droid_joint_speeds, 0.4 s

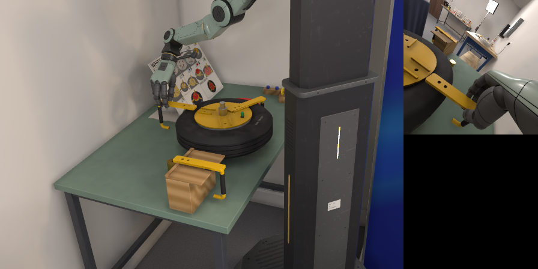R joints -26 39 32 40 -88 -117, 498 353 892, -6 6 -100, -71 70 9, 26, tips 19 37 148, 31 82 150, 8 82 149, -14 52 68. Torso joints 834. Base. Camera -1186 719 1647, 84 -25 -47, -33 -94 -8

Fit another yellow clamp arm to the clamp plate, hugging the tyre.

[0.01, -0.08, 0.12, 0.00, -0.06, 0.06, 0.90, 0.000, 0.000, 0.000, -0.002, -0.005, -0.002, 0.001, -0.002, 0.000, 0.000, 0.000, 0.000, 0.000, 0.000, 0.000, 0.000]
